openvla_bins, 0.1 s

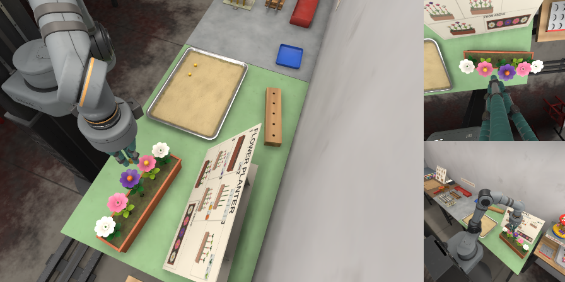R -209 46 671, -3 47 88, 26 85 -45, 13. Base. Camera 871, 3 -48 -88

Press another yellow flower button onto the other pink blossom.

124 143 120 128 128 128 17 128 128 128
